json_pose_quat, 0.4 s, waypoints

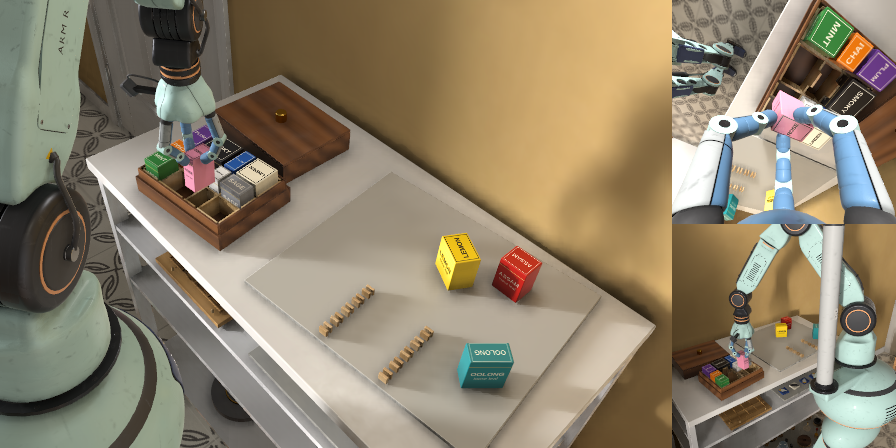R 343 258 153, 0 -1 -100, 99 11 0, 24, tips 0 -17 144, 19 10 146, -19 10 146. Base. Camera -69 -485 824, 51 49 -71, 73 -68 5
{"arm": {"position": [0.343, 0.258, 0.153], "rotation": [0.002, 0.668, 0.745, -0.001], "gripper": 0.024, "thumb": [0.000, -0.017, 0.144], "index": [0.019, 0.010, 0.146], "middle": [-0.019, 0.010, 0.146]}, "base": [0.000, 0.000, 0.000]}

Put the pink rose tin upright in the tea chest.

{"arm": {"position": [0.338, 0.257, 0.137], "rotation": [0.022, 0.667, 0.744, 0.027], "gripper": 0.009, "thumb": [0.000, -0.015, 0.144], "index": [-0.001, 0.007, 0.137], "middle": [0.000, 0.006, 0.138]}}
